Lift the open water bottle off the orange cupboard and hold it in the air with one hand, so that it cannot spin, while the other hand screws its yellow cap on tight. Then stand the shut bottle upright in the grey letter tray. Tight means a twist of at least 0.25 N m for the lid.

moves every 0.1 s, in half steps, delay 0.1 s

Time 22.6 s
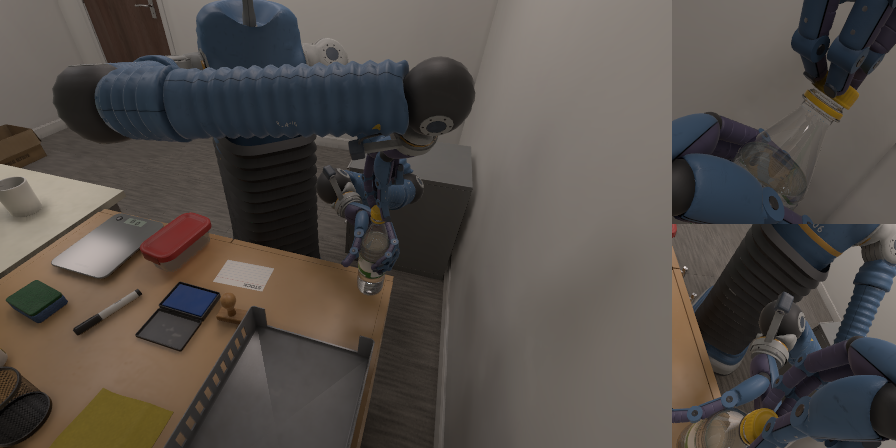C539 R523585367502600493483507598026t514522644i524563642m506562642r491536558e411541374 L518612360485522404401503516044t514498644i522434641m505443642r489433639e569659500

R494496501499574502500e450496492
R496502502501586503500
R497500501501590503500t505524499e439486495
R497500501499592502500
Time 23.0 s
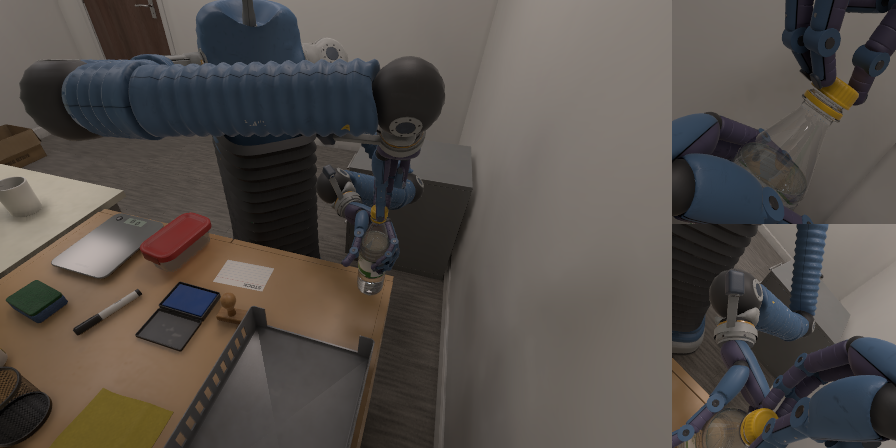C539 R523584366495600494545508589026t514522645i524563642m506562642r491536558e399538372 L518612360485522403401503516044t513498644i522434641m505443642r489433639e569658500

R498498503499592502500e440462505
R498502503499592502500
R499500502499592502500e454444516
R499496502499592502500
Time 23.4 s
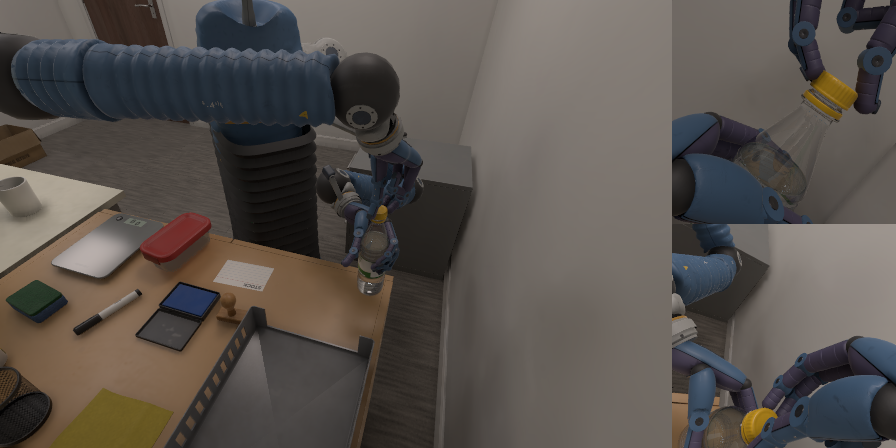C539 R522585366491600497587510549026t515522645i524563642m506562642r491536558e387527375 L518612360485521403401503516044t513498644i522434641m505443642r489433639e569659500

R498498503499592502500e481412533
R498498506499592502500
R498498506499590502500e516392553
R500502504499588502500
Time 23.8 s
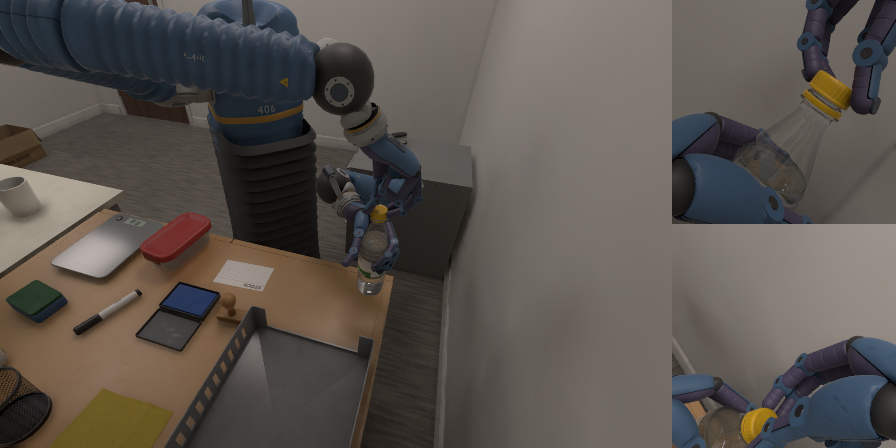C539 R522584367489599505597512477026t515522645i524563642m506562642r491536558e385506384 L518611360485521403401503516044t513498644i522434641m505443642r489433639e569658500

R501500503498590503500e553392569
R498498503498592503500e562410566
R500498504498592503500e555462533
R498500503498592503500e544512497
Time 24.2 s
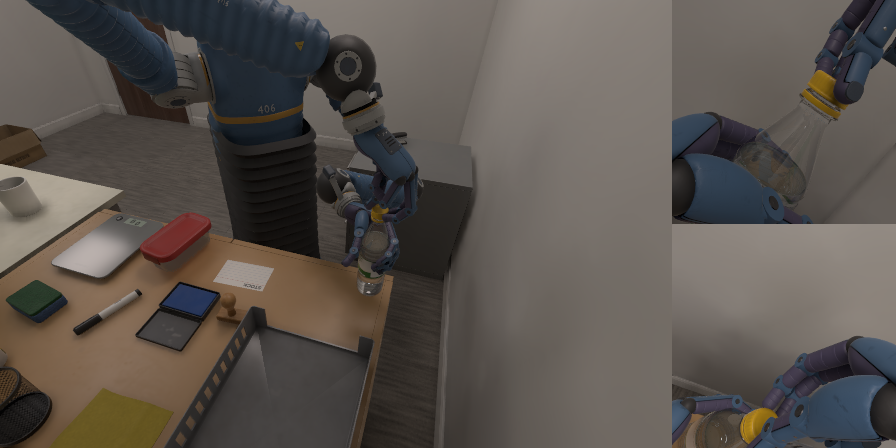C539 R522584367492599511568513428026t515522645i524563642m506562642r491536558e394489396 L518611360485521403401503516044t513498644i522434641m505443642r489433639e569658500

R497502501498592503500
R499500502498590503500e566498511
R501496506498578503500e560508503
R500498504500562504500
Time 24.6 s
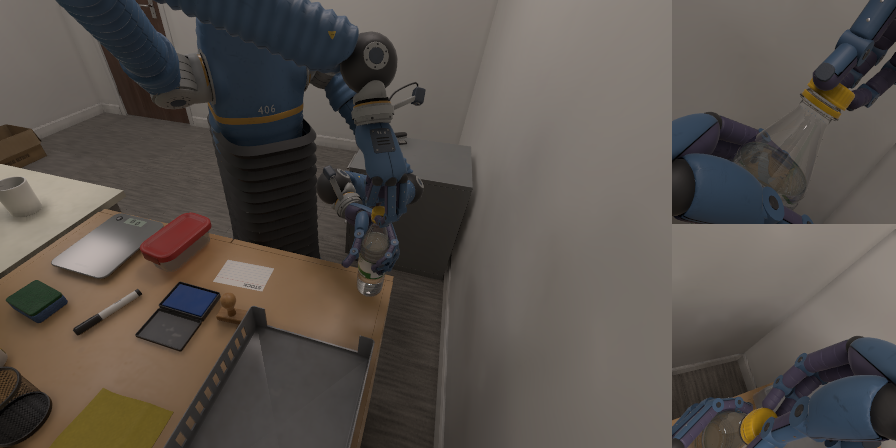C539 R522585367499599513510513401026t515522645i524563642m506562642r491536558e404489397 L518611360485521403401503516044t514497644i522434641m505443642r489433639e569658500

R498500503500538504500
hold
hold
hold
